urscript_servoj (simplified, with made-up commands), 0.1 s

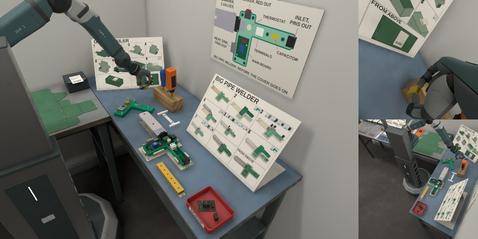R joints 82 55 93 -10 -18, 153 -637 883, -17 -12 -98, 38 -92 5, 7, tips 17 30 107, 18 62 108, 6 44 66. Torso joints 720. Base. Camera -879 -170 1520, 66 -44 -61, -54 -84 1
servoj([1.4320, 0.9632, 1.6284, -0.1704, -0.3122])
rq_move(235)
set_thumb([0.017, 0.030, 0.107])
set_index([0.018, 0.062, 0.108])
set_middle([0.006, 0.044, 0.066])
set_torso([0.720])
set_base([0.000, 0.000, 0.0000])

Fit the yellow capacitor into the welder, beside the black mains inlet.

servoj([1.4341, 0.9623, 1.6296, -0.1710, -0.3127])
rq_move(242)
set_thumb([0.017, 0.032, 0.106])
set_index([0.018, 0.059, 0.107])
set_base([-0.006, 0.000, 0.0023])
